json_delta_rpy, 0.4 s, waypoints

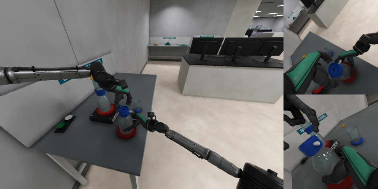R 519 149 73, -22 91 -34, 97 24 -1, 78, tips 15 0 124, 21 93 125, 5 94 125, -12 95 122, -27 89 109. L 518 150 208, -12 7 -99, -88 45 14, 67, tips 15 -6 125, 24 -87 125, 6 -88 125, -10 -40 66, -22 -39 59. Base. Camera 149 10 532, 83 9 -55, 10 -99 -1

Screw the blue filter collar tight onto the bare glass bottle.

{"right": {"position": {"x": 0.0, "y": -0.2, "z": -0.1}, "rotation": {"roll": 0.1, "pitch": 0.1, "yaw": -0.1}, "grip": 0.67, "thumb": {"thumb_x": -0.2, "thumb_y": 30.8, "thumb_z": -2.0}, "index": {"index_x": -0.6, "index_y": -15.9, "index_z": 0.4}, "middle": {"middle_x": -0.6, "middle_y": -9.3, "middle_z": 0.0}, "ring": {"ring_x": 1.0, "ring_y": -4.0, "ring_z": 0.0}, "little": {"little_x": 0.0, "little_y": 2.3, "little_z": -1.0}}, "left": {"position": {"x": 0.9, "y": 0.0, "z": 0.0}, "rotation": {"roll": -0.1, "pitch": -0.6, "yaw": 48.6}, "thumb": {"thumb_x": -0.2, "thumb_y": 0.7, "thumb_z": 0.0}, "middle": {"middle_x": -0.4, "middle_y": 0.7, "middle_z": 0.0}, "little": {"little_x": 0.2, "little_y": 0.1, "little_z": 0.1}}, "base": {"forward": -0.1, "left": 0.6, "turn_left": 0.0}}
